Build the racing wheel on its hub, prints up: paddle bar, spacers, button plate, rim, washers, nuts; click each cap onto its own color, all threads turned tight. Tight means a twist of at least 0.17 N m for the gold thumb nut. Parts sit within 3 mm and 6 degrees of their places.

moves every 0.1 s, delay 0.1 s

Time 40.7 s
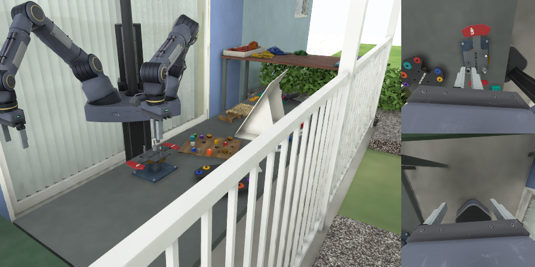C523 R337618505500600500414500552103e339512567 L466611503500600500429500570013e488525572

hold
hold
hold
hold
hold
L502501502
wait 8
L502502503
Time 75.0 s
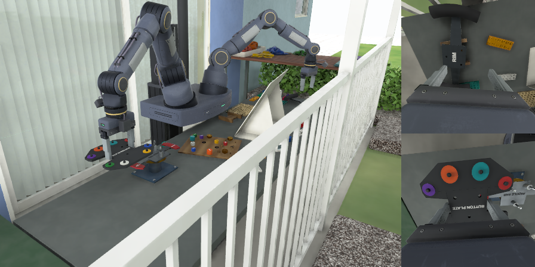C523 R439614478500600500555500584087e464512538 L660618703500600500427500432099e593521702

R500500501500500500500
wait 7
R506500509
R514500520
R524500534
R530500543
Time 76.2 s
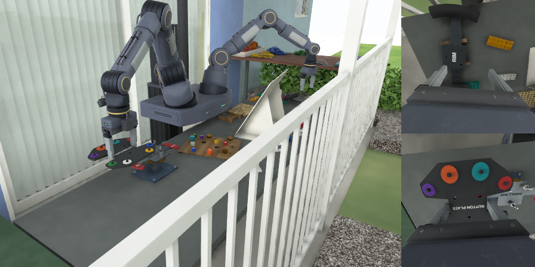C523 R443614483500600500555501584087e466507543 L660618703500600500427500432099e593521702

R534500548
R533501547
R528503540501501499500
R521506531
R513510520
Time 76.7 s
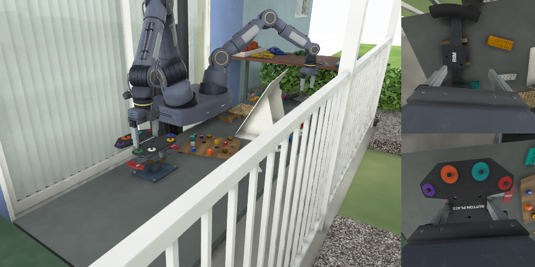C523 R458614505500600500555500583087e466497557 L660618703500600500427500432099e593521702

R506512510500500500500
R502512503
R500511500
R499508500
R499506500
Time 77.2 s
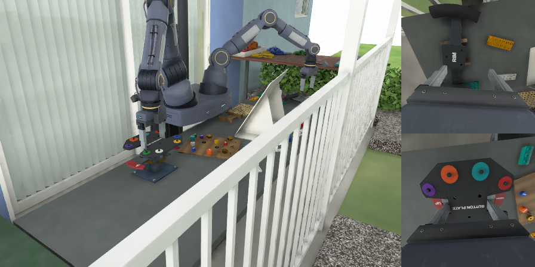C523 R461620509500600500555500583087e467499555 L660618703500600500427500432099e593521702

hold
hold
hold
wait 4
R499502501
R499504501
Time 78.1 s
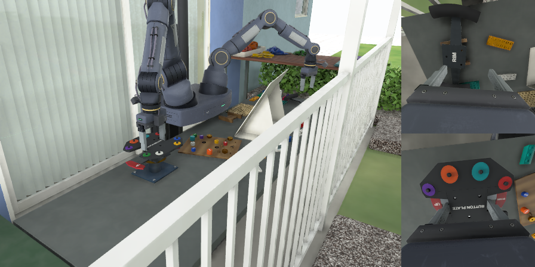C523 R461621509500600500555500583087e467499554 L660618703500600500427500432099e593521702

R499505500
R500506500
R500506500
R499507501
R499507500
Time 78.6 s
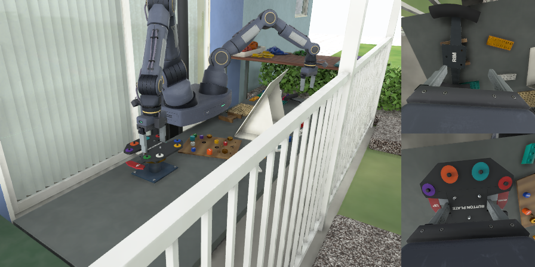C523 R461623509500600500556500583087e468500552 L660618703500600500427500432099e593521702

R499507500
R499506500
R499505501
R499500501
hold
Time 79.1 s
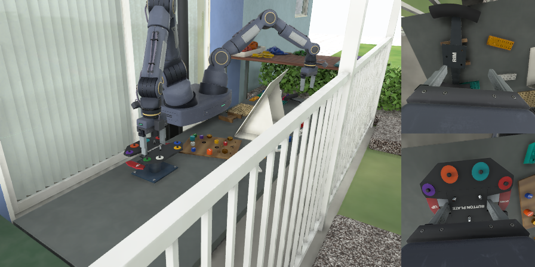C523 R461625509500600500555500583087e469501551 L660618703500600500427500432099e593521702

hold
R499501500
hold
hold
hold
R499501501500499500513
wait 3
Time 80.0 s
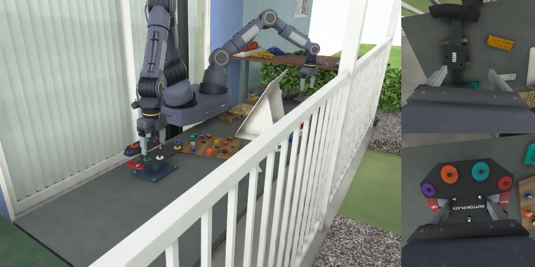C523 R461625509500600500555500584090e469501551 L660618703500600500427500432099e593521702

hold
hold
R499499500 L500502501
R499494500 L503504504
R500487501 L509509509
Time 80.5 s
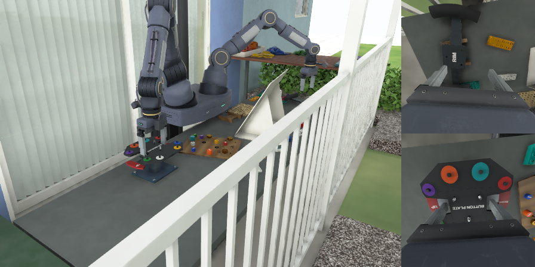C523 R461624509500600500555500584100e468501551 L661619704500600500427500432099e593522702

R503478503500498500500 L515516514
R510475508500494500500 L518521517
R520479515500486500500 L517523516
R529487522500480500460 L513520513
R537494527500474500460 L508515507
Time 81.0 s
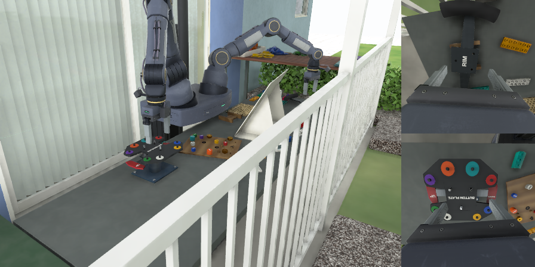C523 R469613515500600500540500592100e464494563 L669628711499600500427499432099e600534704

R542498530500472500460 L503508503
R543500530501471500500 L500503501
R544500531501470500460
R543499531500470499460
R543499532500471499466
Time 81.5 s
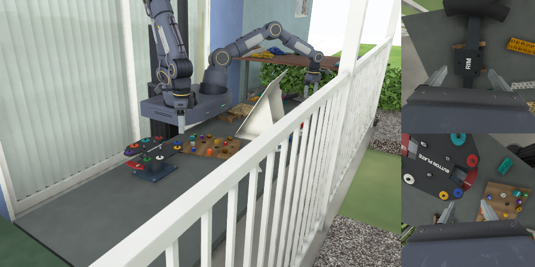C523 R491612531500600499488501599055e462492569 L670630712500600500427500432099e601536704

R542500531501472499500
R542500530501472500500
R540500529500473500500 L499500500500499500500
R535500526500476500500 L499500500
R525500519501483499500
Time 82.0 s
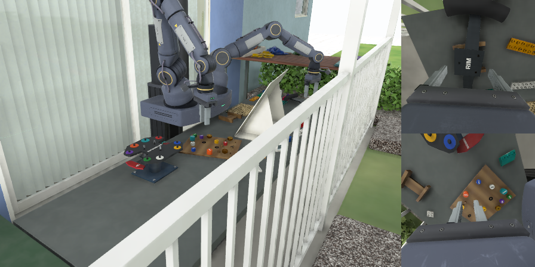C523 R513611547499600499441500581027e469492568 L670630712500600500427500431099e601536704

R514500510501490499500
R505501504
hold
hold
hold
hold
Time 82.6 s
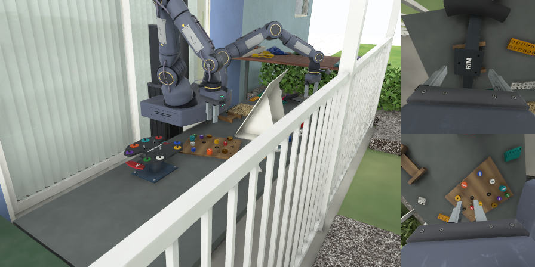C523 R516611549500600500437500577027e470492568 L670630712500600500427500431099e601536704

hold
R498501499
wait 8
L499507500
L499516500500501499500
L499525500
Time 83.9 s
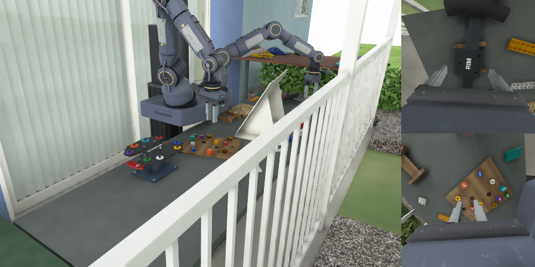C523 R515611548500600500437500577027e470492568 L670633712500600500427500432099e602538704

L499528500
L499523499
L499514499
L499505500
hold
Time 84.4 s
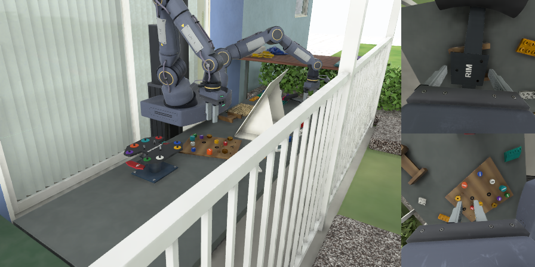C523 R516611549500600500437500577027e470492568 L670642712500600500427500432099e604543705

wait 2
L499500499500500500460
L499500499500500500460
L499500500500500500460
hold
L499500500500500500460
L499500500500500500490
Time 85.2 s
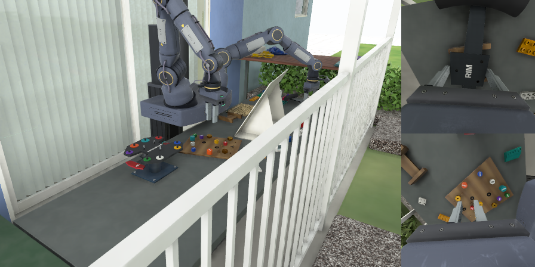C523 R516611549500600500437500577027e470492568 L670642712500600500427500432085e604543705

L499497500500500500490
L499492500500500500490
L498480499
L496467497500502500500
L493455494500504500500
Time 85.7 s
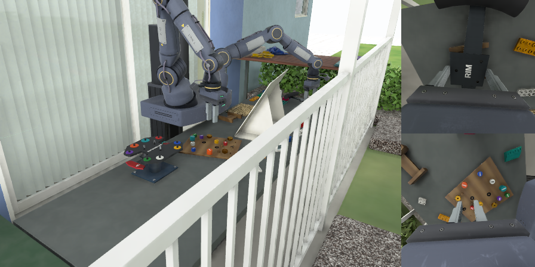C523 R516611549500600500437500577027e470492568 L670636712500600500426500432085e602538704

L488449489500506500500
L483447486500508500500
L481448484500509500500
L481449484500509500500
L481447483500509500500
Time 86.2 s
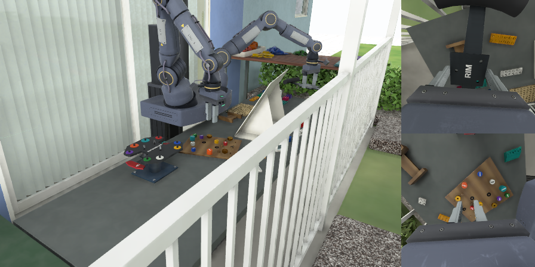C523 R516611549500600500437500577027e470492568 L662610705500600500418500443085e591519703

L481448483500509500500
L481448483500509500500
L481447483500510500500
L481448484500509500500
L480451482500510500500
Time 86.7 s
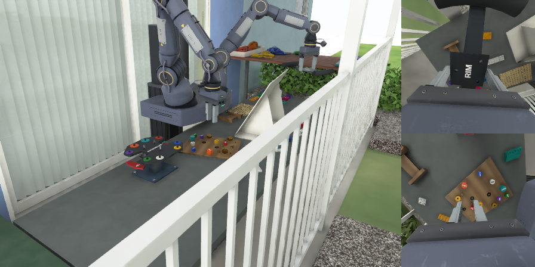C523 R516611548500600500437500577027e470492568 L652581695500600500409501459085e577506701

L478455480500511500500
L474464477500513500500
L470476474500515500500
L466488471500516501500
L463494467499518501500
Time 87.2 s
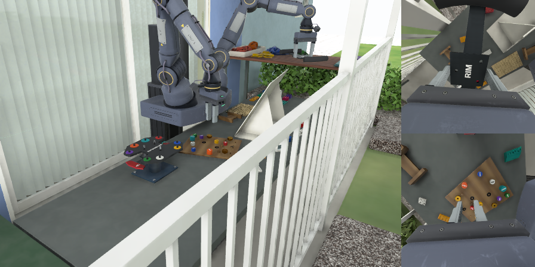C523 R515611548500600500437500577027e470492568 L640568684500600501402501481085e564498700

L463496467499518500500
L466497469500518500500
L471497474500515500500
L479498482500510500500
L488499490499505500500
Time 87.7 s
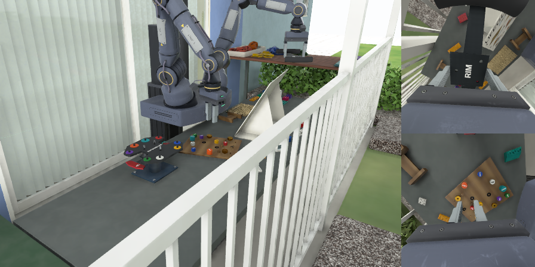C523 R515611548500600500437500577027e470492568 L625566669501600500400501508085e555494702

L494499496
L498500499500501501500
hold
hold
B499498498
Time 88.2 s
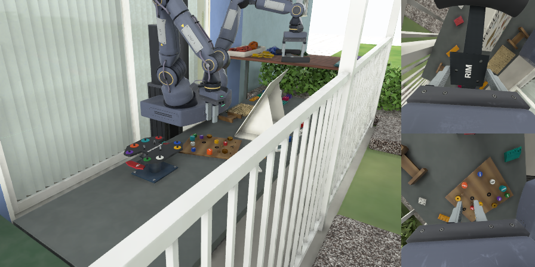C523 R515611548500600500437500577027e470492568 L624566668500600500401500511085e555494701

B496492494
B491483487
B486473480
B482464473
L496498499 B478457468
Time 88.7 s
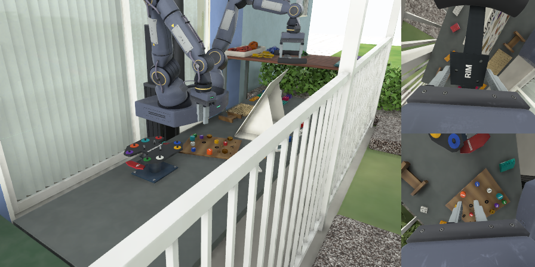C523 R500611542500600500441500581027e456492564 L615566656500600500401500516085e547494693

B474451463
B471446459
B469441455
B467438453
B465436451
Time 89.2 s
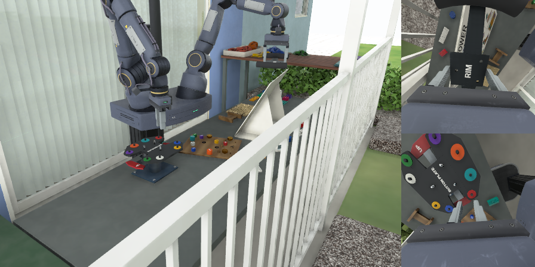C523 R455611527500600500454500589027e415492556 L586566623500600500405500531085e524494669

B465437451
B465437451
B468440454
B470444458
B474450462
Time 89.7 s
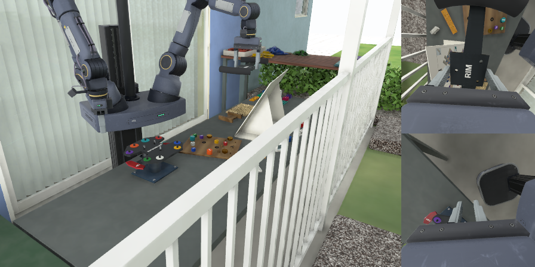C523 R403611520500600500469500595027e368492554 L547566592500600500411500546085e495494648

R501501501 B477457467
B481464472
B485472479
B490480485
hold
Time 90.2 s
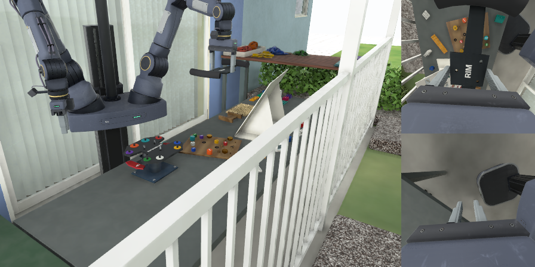C523 R373611519500600500478500598027e343492557 L523566578500600500416500554085e477494639

hold
hold
hold
hold
L495502495
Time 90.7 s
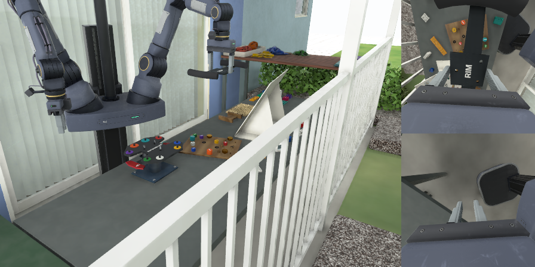C523 R374611519500600500478500598027e342492557 L524566578500600500416500554085e477494639

L492507486
L486514473
L480518463
L476521456499501499500
L474523453
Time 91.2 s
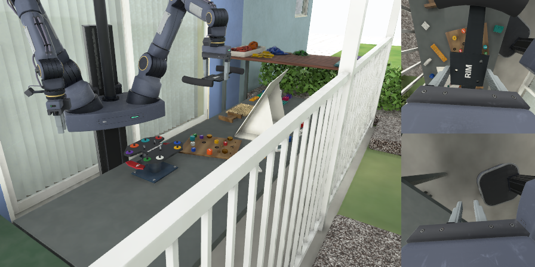C523 R374611519500600500478500598027e342492557 L516575561501600500416500555085e482496631

L474523452499501500500
L475523452
L475523453
L474524452
L475523452500501500500
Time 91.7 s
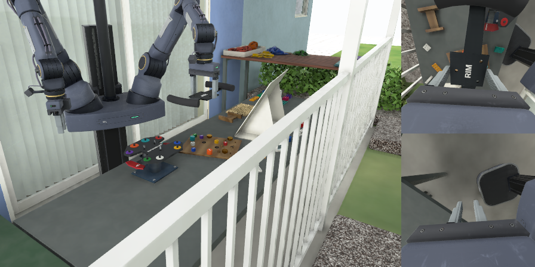C523 R374611519500600500478500598027e342492557 L505586539500600500416500555085e489503611

L475523452
L475523454
L475524453
L476523453
L476522453499501500500
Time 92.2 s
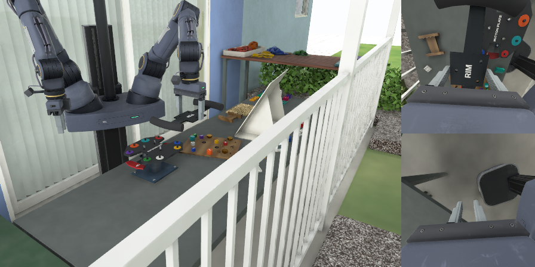C523 R373611519500600500478500598027e342492557 L492598513500600501417500555085e487514587

L476522454
L477523455
L480523461
L484521469
L491516481
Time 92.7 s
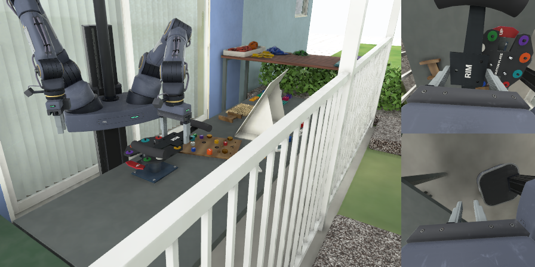C523 R373611519500600500478500598027e342492557 L481610491500600500417500556085e480531567

L496511491
L499505498
hold
L500499501
hold
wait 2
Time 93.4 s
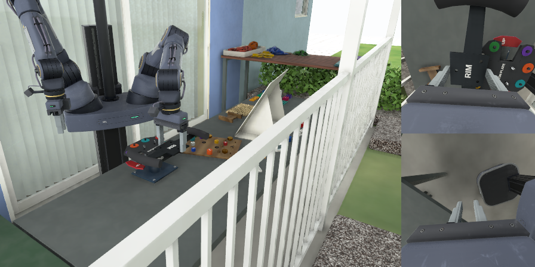C523 R373611519500600500478500598027e342492557 L480613489500600500417500556085e478534564

hold
hold
L501499502
hold
L501500502
hold
hold
L500499501
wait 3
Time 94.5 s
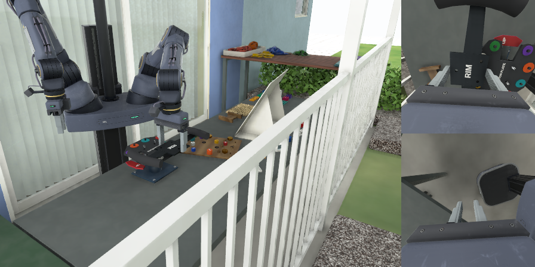C523 R373611519500600500478500598027e342492557 L480613489500600500417500556085e478534565

hold
L493499509
L484499518
L473499530500500501500
L466500538
L466501538
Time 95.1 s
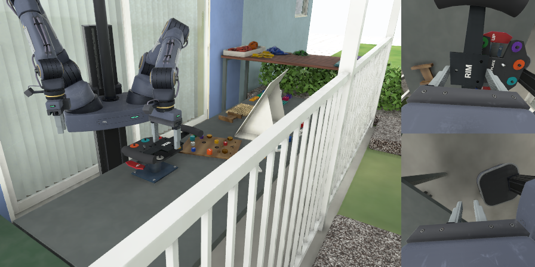C523 R373611519500600500478500598027e342492557 L471614499500600500417500556085e478524571

L472503532
L482507521
L490510512
L496511505e502503498
L498510503e503505497
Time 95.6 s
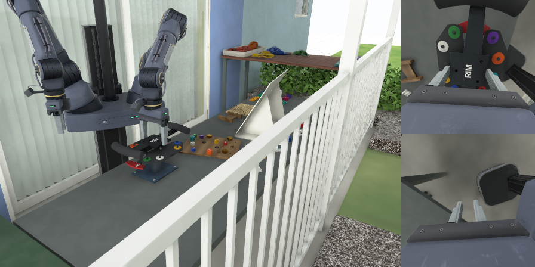C523 R373611519500600500478500598027e342492557 L462618509500600500417500556085e477519574

L500507502
L500505501
hold
hold
hold
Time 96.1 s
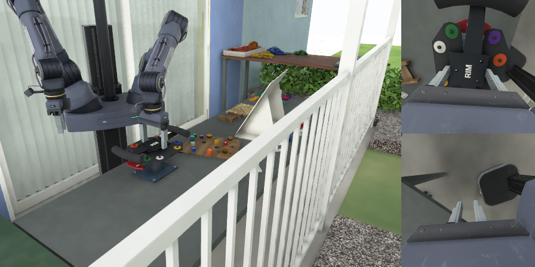C523 R373611519500600500478500598027e342492557 L462620509500600500417500556085e478520573

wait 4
L500500501
L501502501500499499500
L501504501
L500505501
L500505501
L500505501
L500505501
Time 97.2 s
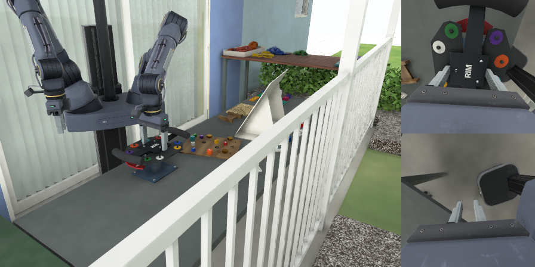C523 R373611519500600500478500598027e342492557 L462622508500600500417500555085e477522572

L500505501
L500505501
L500499501500500500500
hold
hold
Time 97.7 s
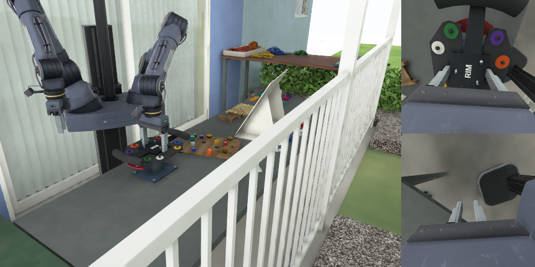C523 R373611519500600500478500598027e342492557 L462623508500600500417500555085e478522572

hold
hold
hold
L500501501500500500513
hold
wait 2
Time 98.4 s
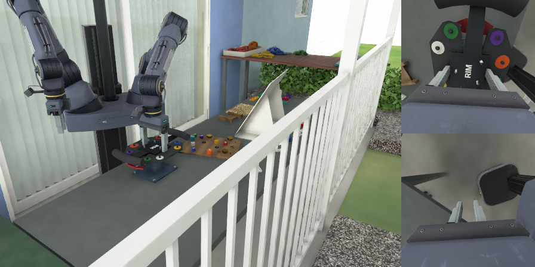C523 R373611519500600500478500598027e342492557 L462623508500600500417500556089e478522572

hold
hold
L501499502
L500494501
L502487502
L507479505500497500500
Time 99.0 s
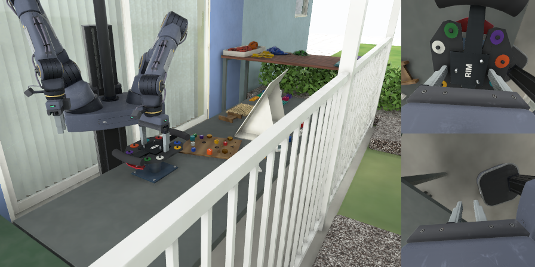C523 R373611519500600500478500598027e342492557 L462621508500600500417500556098e477521573

L516477512500494500460
L529483519500489500460
L541492526500486500460
L548498530500483500500
L549500531500483500500
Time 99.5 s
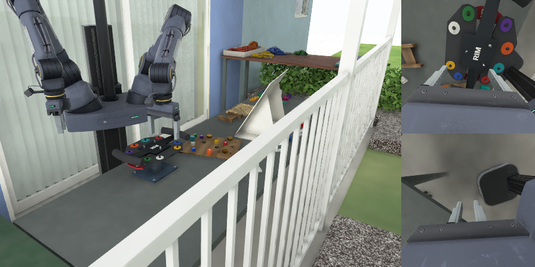C523 R373611519500600500478500598027e342492557 L478613518500600500408500538087e483513585

L551501532500482500460
L549501531500483500460
L549501531500483499468
L549501530500483499500
L549506530500482500500
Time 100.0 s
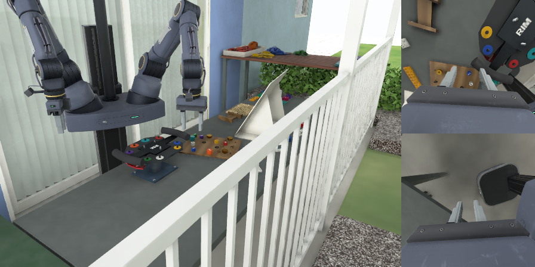C523 R373611519500600500478500598027e342492557 L501613533500600500401500511040e491510597

L549511530500482500500
L546518529500483500500
L545524528500483500500
L544528528501484500500
L542529527500485500500
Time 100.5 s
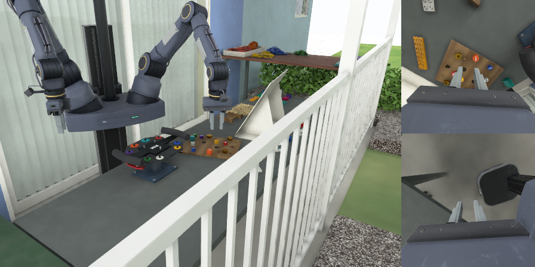C523 R374611519500600500478500598027e342492557 L525621547500600500402500480026e499515602

L536528523500487499500
L528525518500490499500
L517518511
L508512506500498500500
L502506502
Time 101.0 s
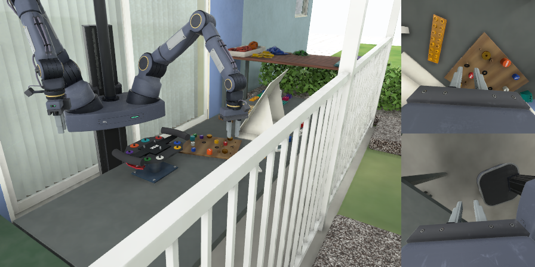C523 R374611519500600500478500598027e342492557 L540633557500600500407500464026e506522602

L500502501
hold
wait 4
L498500500
hold
hold
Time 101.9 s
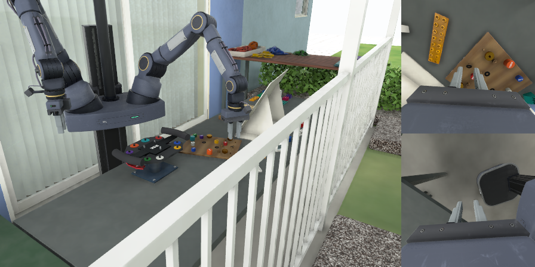C523 R374611519500600500478500598027e342492557 L540634557500600500407500463026e506522602

L499501500
hold
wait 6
L499501501496500498500
L499503502492500497500
L499504503489499496500
